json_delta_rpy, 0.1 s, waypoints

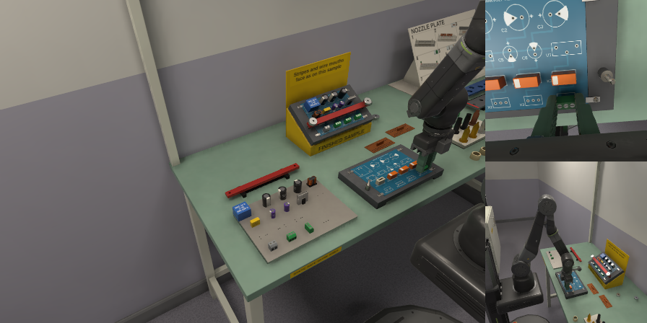R 339 -117 37, 0 0 -100, -1 -100 0, 22. Base. Camera -99 684 693, 72 -33 -61, -48 -88 -8

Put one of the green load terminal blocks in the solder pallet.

{"arm": {"position": {"x": -0.5, "y": 0.6, "z": -4.4}, "rotation": {"roll": 0.0, "pitch": 0.2, "yaw": -0.3}, "grip": 0.00}, "base": {"forward": 0.2, "left": 0.3, "turn_left": 0.0}}
